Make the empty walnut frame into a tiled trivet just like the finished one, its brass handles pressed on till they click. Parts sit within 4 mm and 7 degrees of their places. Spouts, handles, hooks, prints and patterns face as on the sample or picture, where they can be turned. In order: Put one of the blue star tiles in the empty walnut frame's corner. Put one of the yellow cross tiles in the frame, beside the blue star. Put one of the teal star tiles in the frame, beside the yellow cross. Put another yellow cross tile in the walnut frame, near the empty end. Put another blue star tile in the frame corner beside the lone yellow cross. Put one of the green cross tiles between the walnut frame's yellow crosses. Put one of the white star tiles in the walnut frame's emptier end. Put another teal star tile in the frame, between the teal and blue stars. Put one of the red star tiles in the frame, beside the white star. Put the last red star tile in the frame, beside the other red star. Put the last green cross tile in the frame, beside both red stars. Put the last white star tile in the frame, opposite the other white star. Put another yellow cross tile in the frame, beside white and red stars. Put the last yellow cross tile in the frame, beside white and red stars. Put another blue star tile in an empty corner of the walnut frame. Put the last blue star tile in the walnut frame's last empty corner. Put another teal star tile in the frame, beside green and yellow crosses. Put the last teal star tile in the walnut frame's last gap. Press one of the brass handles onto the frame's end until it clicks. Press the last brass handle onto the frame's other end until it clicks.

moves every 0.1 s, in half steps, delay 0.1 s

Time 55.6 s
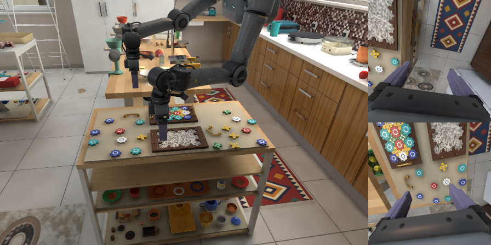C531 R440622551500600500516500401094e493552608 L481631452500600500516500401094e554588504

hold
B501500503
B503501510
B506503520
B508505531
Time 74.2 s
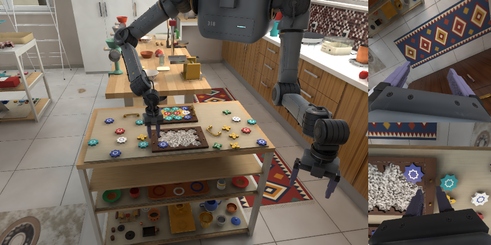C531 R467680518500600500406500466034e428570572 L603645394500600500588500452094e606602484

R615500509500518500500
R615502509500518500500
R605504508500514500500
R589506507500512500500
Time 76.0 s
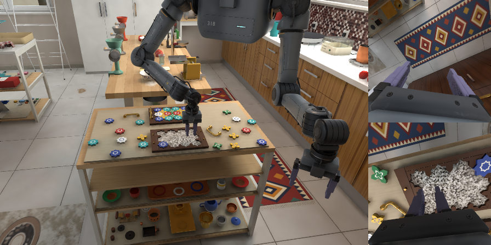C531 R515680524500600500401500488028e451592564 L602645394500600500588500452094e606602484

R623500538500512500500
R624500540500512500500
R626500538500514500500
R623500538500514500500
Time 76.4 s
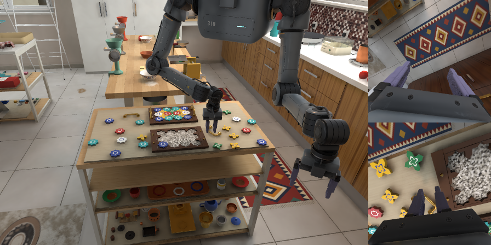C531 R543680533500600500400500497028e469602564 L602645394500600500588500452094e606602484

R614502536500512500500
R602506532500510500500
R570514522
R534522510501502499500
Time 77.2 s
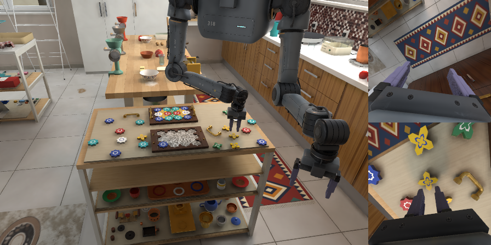C531 R573684542500600500400500508028e492606559 L602645394500600500588500452094e606602484

hold
R500510500
R500520500
R500524500
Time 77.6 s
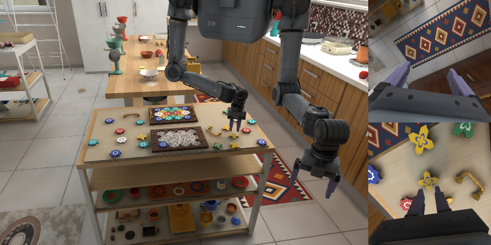C531 R573685542500600500400500508028e491606557 L603645394500600500588500452094e606602484

R501522501
R499518501
R499510499500500500482
R500504500
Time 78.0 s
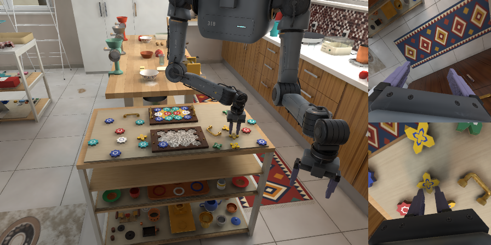C531 R573690542500600500400500508028e492605554 L603645394500600500588500452094e606602484

R501502501
hold
hold
hold
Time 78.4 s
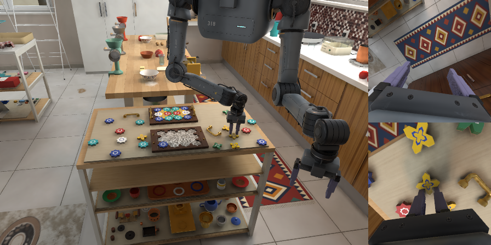C531 R573690542500600500400500508017e492605554 L603645394500600500588500452094e606602484

R500496500
R500484500
R496470499500502500500
R473458494500512500500
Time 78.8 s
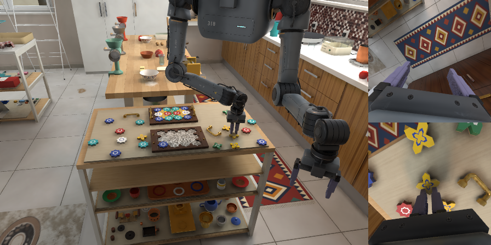C531 R573689542500600500400500508015e492605555 L603645394500600500588500452094e606602484

R444454486501522501500
R411470478501536501500
R390490471500548500500
R379500466499554501500
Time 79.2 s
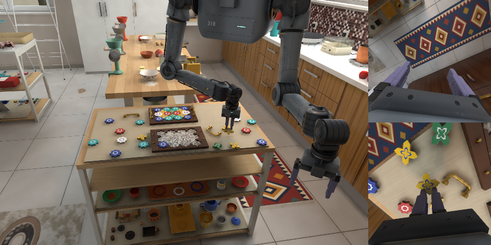C531 R562680539500600500403500524015e483606566 L603645394500600500588500452094e606602484

R379500466499556501500
R381500469500556500500
R381500469500556500500
R381500469500556500500
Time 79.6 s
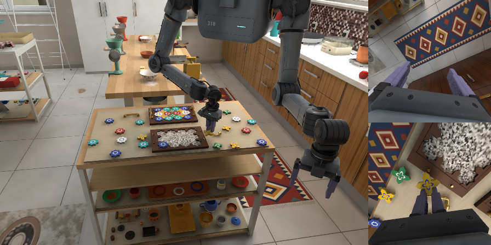C531 R535680532500600500421500562015e467601579 L603645394500600500588500452094e606602484

R383500467499554501500
R383500467499554501500
R383500467500554500500
R393502471501546501500
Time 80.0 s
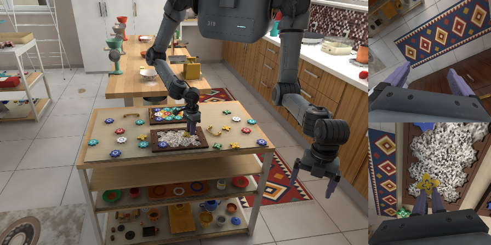C531 R509680525500600500454500589015e463597590 L603645394500600500588500452094e606602484

R410506476501538501500
R440512482500526500500
R467516491499514501500
R487510496499506501500
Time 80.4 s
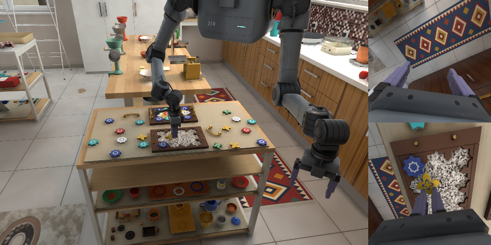C531 R490682520501600500481500598015e462596592 L602645394500600500588500452094e606602484

hold
hold
hold
R501508501
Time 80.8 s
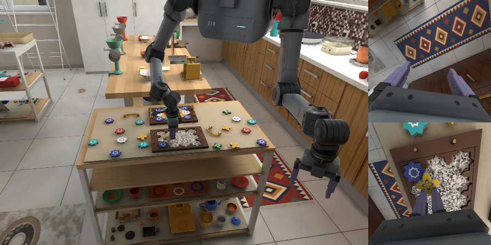C531 R488683520500600500484500599015e461596592 L603645394500600500588500452094e606602484

R500516500
R500518500
R501518499
R500516500
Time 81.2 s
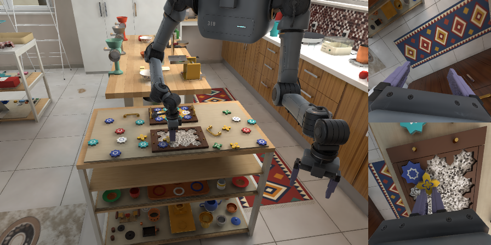C531 R488686520500600500484500599015e460595591 L602645394500600500588500452094e606602484

R500512500500500500510
R500506500500498500507
hold
hold
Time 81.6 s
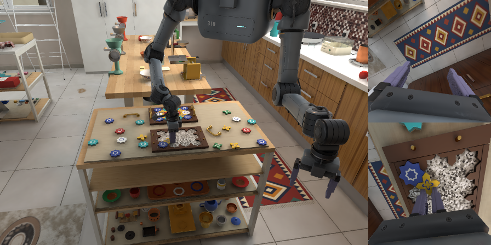C531 R488688520500600500483500599017e460595590 L603645394500600500588500452094e606602484

R500496500 L499502501500500500460
R500484500 L495504514500500500460
R497470500500504500530 L490508534500502500460
R486464495500522500500 L481518564
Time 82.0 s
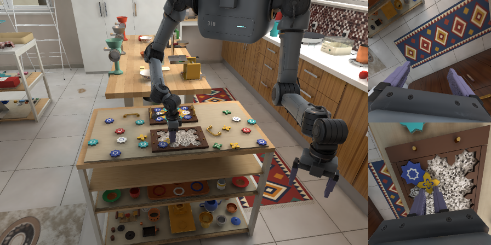C531 R488686519500600500483500599022e460595591 L602645396500600500588500452094e606603485

R470466491500540500500e534514510 L471526590500502500500
R463480490500550500500e537514507 L464530609500504500460
R461494489500556500500 L463532616500504500461
R460500487500558500500 L464532617501504501500e522502608
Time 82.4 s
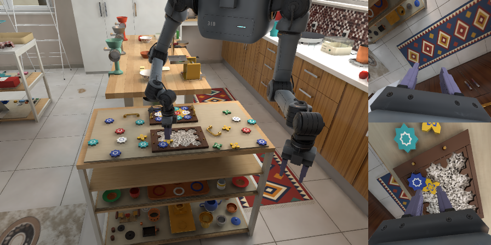C531 R482680517500600499514500599043e466597593 L595651416500600499587499450045e606607503

R461502489501556501500 L462532617501504501500e528494605
R466500487501556501500 L462532617500504500500e532486604
R466500487500556500500 L462532617500504500500
R466500487500558500500 L463532619
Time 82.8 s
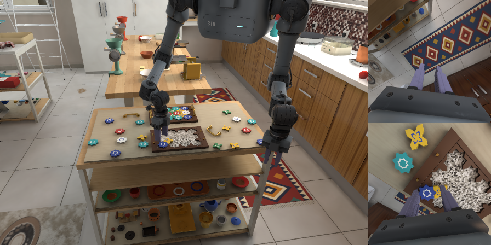C531 R473680515500600500555500583052e473600592 L587658443500600499585500448028e613606527

R464500488500558500500 L462532617501504501500
R466500487500556500500 L463532616501504501500
R464500488500556500500 L463532616500504500500
R464498486499556501500 L461530615500504500500
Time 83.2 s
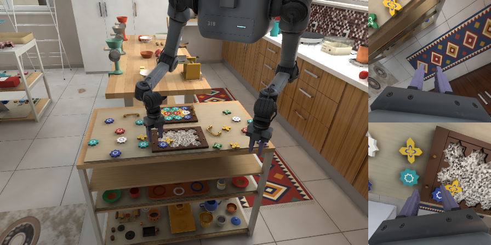C531 R465680512501600500585499552052e480603589 L579665469500600500584500445028e626599543

R464500486499556501500 L461530615501504501500
R461500486501556501500 L460532616501504501500
R460500487501556501500 L461534615500504500500
R460502484500556500500 L469544597500504500500
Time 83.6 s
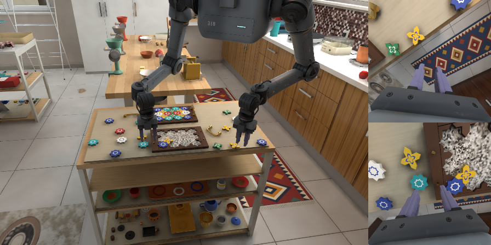C531 R457680509500600500599500511052e485605584 L571672495500600500582500443028e646593537

R461508486500554500500 L474556577
R470514491499540501500 L482552546501502501500
R481518496499522501500 L493540516
R494512497500510500500 L501522501
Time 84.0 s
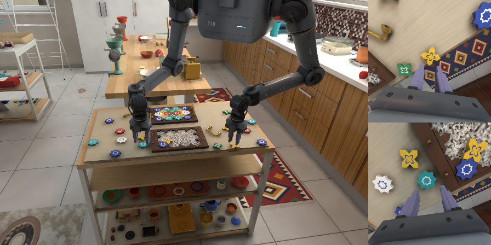C531 R450683507500600500597500477052e487606580 L566682509500600500581500441028e648595527

R499504499
hold
hold
hold
hold
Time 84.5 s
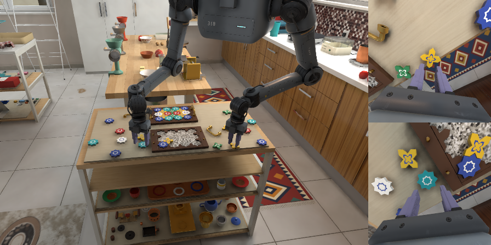C531 R449684507500600500597500474052e486606580 L566684509500600500581500441028e647595529

R500510500
R499520501
R496522502
R499520501
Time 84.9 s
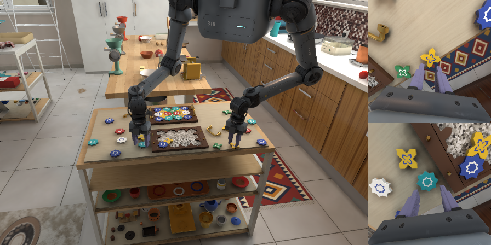C531 R449687507500600500597500474052e484605580 L566684509500600500581500441028e647595529

R500516500
R500512500500498500482
R500506500
hold
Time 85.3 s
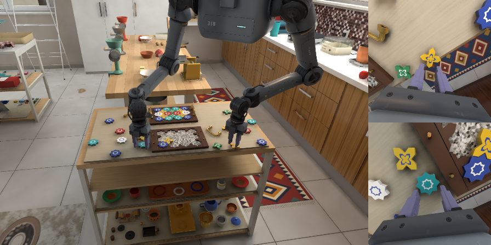C531 R449690507500600500597500475052e481605581 L566684509500600500581500441028e647595529

R500500500
hold
hold
R500498500
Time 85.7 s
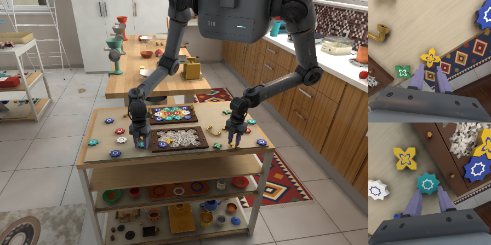C531 R449690507500600500597500475039e481605581 L566684509500600500581500441028e647595529

R500486500
R503474500
R523458499500494500500
R550452500500486500500
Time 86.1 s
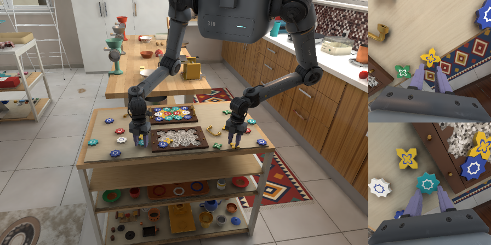C531 R450686507500600500597500476039e483605581 L566684509500600500581500441028e647595529

R581468501500478500500
R603490501500472500500 L500500500
R615500500500468500500
R613502499500468500500
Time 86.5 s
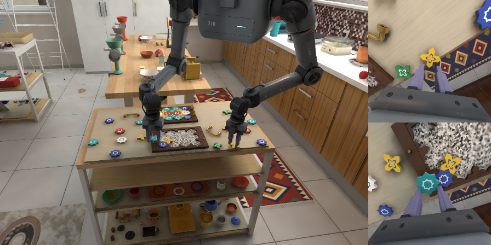C531 R469680507500600500600500493039e491606585 L566684509500600500581500441028e647595529

R603504501500470500500
R588506500501476499500
R558512499500484497500
R530516498499492499500
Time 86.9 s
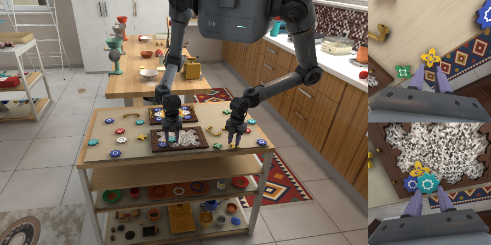C531 R490681507500600500599500514039e488604590 L566684509500600500581500441028e646595529

R508510500
hold
hold
hold
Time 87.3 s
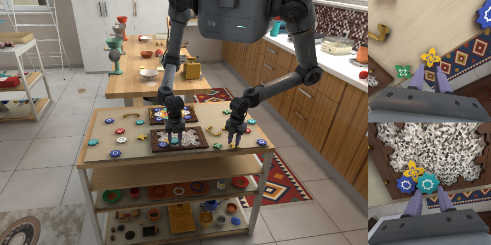C531 R492683507500600500599500516039e485604590 L566684509500600500581500441028e646595529

R499506499 L500510500
R499514499 L499520501500498500500
R499516499 L499524501
R499516501 L500522500
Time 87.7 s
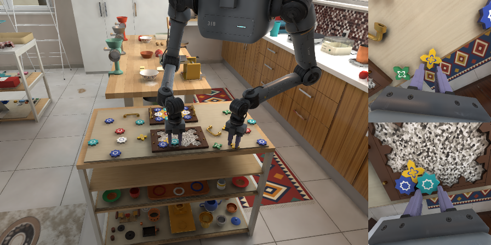C531 R492685507500600500599500516039e484604589 L566687509500600500581500442028e645595530

R499516501 L501516499
R500512500500500500510 L500510500500500500482
R500506500500500500506
L500502500
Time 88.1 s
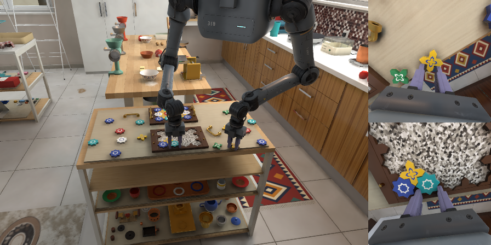C531 R492688507500600500599500516039e482604588 L566690509500600500581500442028e644596532

hold
hold
hold
R500496500 L500498500
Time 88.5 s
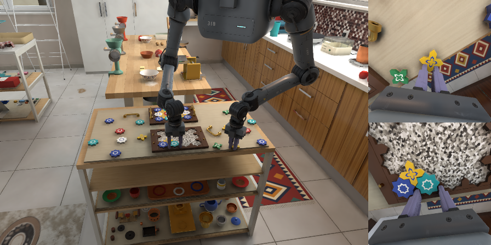C531 R492688507500600500599500516045e482604588 L566690509500600500581500442015e644596532

R501482499 L500486500
R494468497500498500507 L494470500500502500500
R460466490500486500500 L470456505500510500500
R420470480501470501500 L440454512500522500500
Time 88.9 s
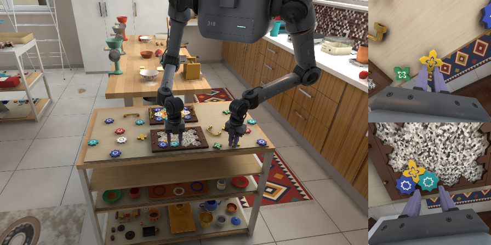C531 R490683506500600500598500518045e484604589 L565686509500600500581500441015e645596530

R387480471501460501500 L404470517500534500500
R373494469500454500500e448498438 L386490522500542500500
R367500469500452500500 L376498527500546500500
R366498468500452500500 L375500528501546501500
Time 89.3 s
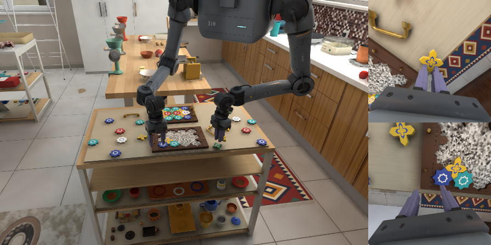C531 R466680500500600500588500548052e481605580 L544680514500600499562499421015e634603517

R370498469500452500500 L378500525503546500500
R373500469500452500500 L381500525501544499500
R379502472500456500500 L389500525500540500500
R393506474500462500500 L404502520501534501500
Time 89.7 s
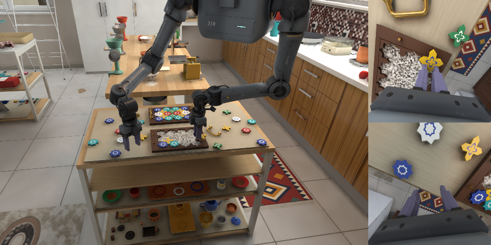C531 R437680494500600500565500576052e460598568 L517681519501600500531500405015e608607514

R431516483500476500500 L438510513501524501500
R467522491499488501500 L469516507500512500500
R493518499499494501500 L492512503500506500500
hold
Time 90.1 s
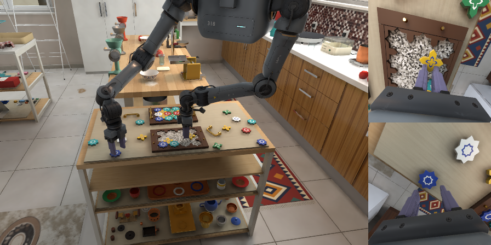C531 R424684491500600500552500586052e450591559 L505683522501600500516500401015e593606516

hold
hold
R500510500 L500506500
R500518500 L499512501500498500500
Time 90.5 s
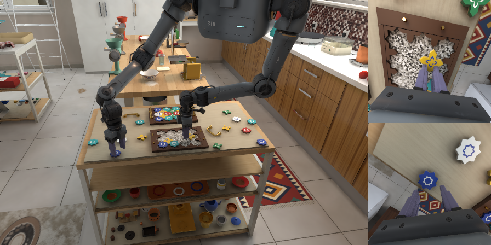C531 R424684491500600500551500586052e450591559 L505683522500600500516500401015e593606516

R501520499 L499516501
R501520499 L500518500
R501518499 L499516499
R500512500500500500482 L500512500500500500510
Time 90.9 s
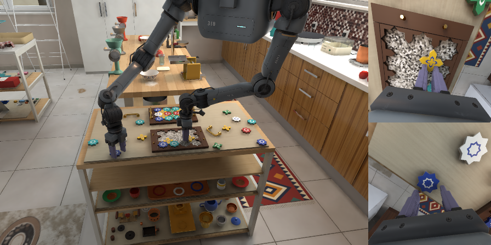C531 R424689491500600500552500586052e451591558 L505687522500600500516500401015e591606516

L500506500500500500507
R500502500
hold
hold
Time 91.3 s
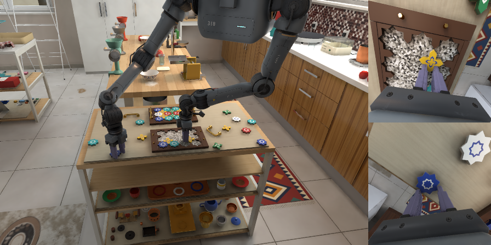C531 R424690491500600500551500586039e451591557 L505688522500600500516500401016e591606516

hold
R501498501 L500496500
R501486501 L500484500
R504470501 L507470504500500500530
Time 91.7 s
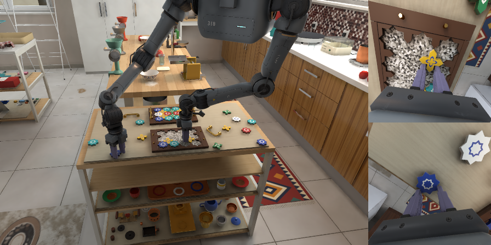C531 R424689491500600500551500586039e451592557 L505687522500600500516500401022e591606516

R529456508500494500500 L529466524
R561454516500488500500 L557470548500498500500
R594474528503482500500e533524547 L584484568500496500500
R614492533501478499500 L597494577500496500500
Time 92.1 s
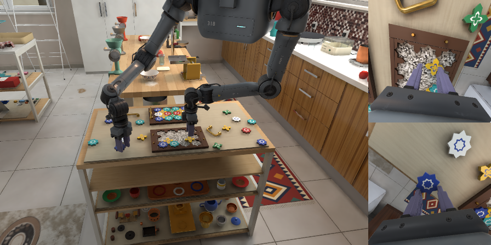C531 R433680493499600499546501589039e452593564 L513680529500600500517500402044e599607516

R624500534501476499500 L600500577500496500500
R621502534500474500500 L598502580500496500500
R620500533500476500500 L598500580500496500500
R621500534501476499500 L598500580500496500500
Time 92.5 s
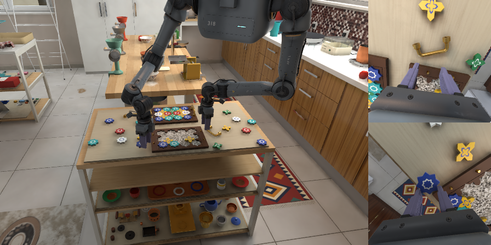C531 R460680500499600500529500596039e461598574 L535680547500600500520500402052e614607512

R620502533501476499500 L597500577501496499500
R619502534500476500500 L596500579501496499500
R619500534500476500500 L598500580500496500500
R621500534500474500500 L598502580500496500500
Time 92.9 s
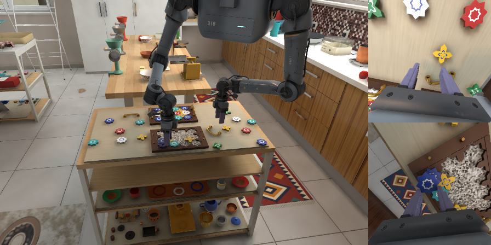C531 R486680508499600500511500599039e468601582 L557680564500600500524500403052e621606507

R621500531499476499500 L592504575501496499500
R617500533500476497500 L580506567
R609502533501478499500 L555512546500498500500
R596506526500482500500 L529520522
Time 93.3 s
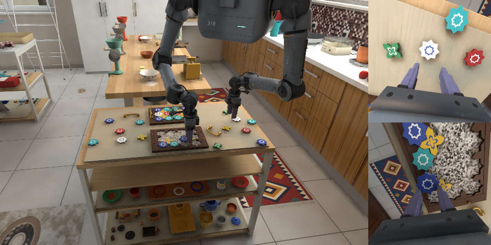C531 R513680515500600500492500600039e472602584 L576681579500600500526500403052e620606507

R564512516500486500500 L510514507
R531518507
R511512502
R501504501
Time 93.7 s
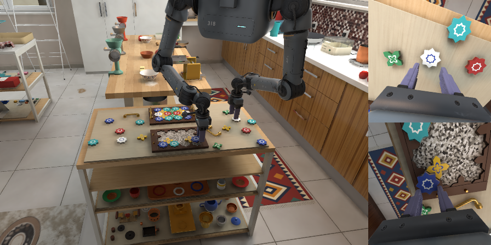C531 R525683518500600500484500599039e472602580 L579684581500600500527500404052e621606509

hold
hold
R500504497500498500500
R501510499
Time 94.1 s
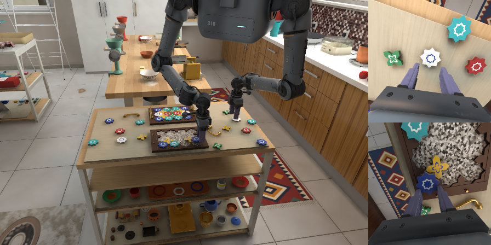C531 R525683518500600500484500599039e472602579 L579684581500600500527500404052e621606509

R501514499
R500516500
R497514500
R499512501500500500510
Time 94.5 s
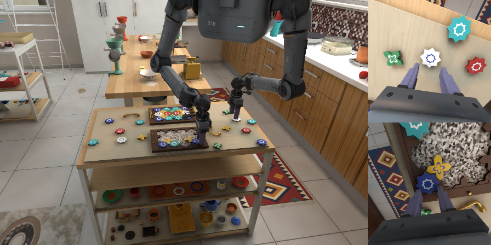C531 R525687518500600500483500599039e470602577 L579684581500600500527500404052e621606509

R500506500500500500506
R500502500 L500502500
hold
L500500500
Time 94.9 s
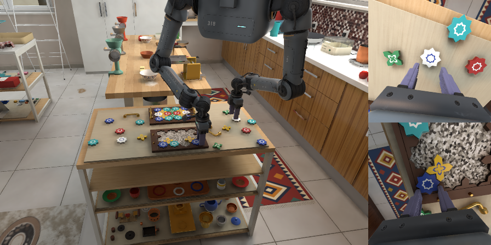C531 R525688518500600500483500599048e470602576 L578684581500600500527500404052e621606509

hold
R500498500
R500488500
R506478500500498500483
R524468498500496500500
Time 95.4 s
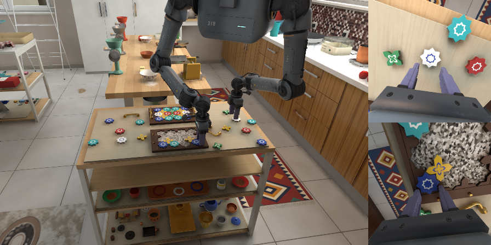C531 R525687518500600500483500599045e470602577 L578684581500600500527500404052e621606509

R546464494500492500500
R576476489500488500500
R597492487500484500500
R594504487500484500500
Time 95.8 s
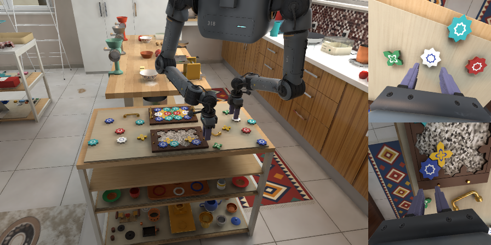C531 R535680517500600500477500597028e478604576 L578684581500600500527500404052e621606510

R576510489500486500500
R548516496500492500500
R523518499
R506514500
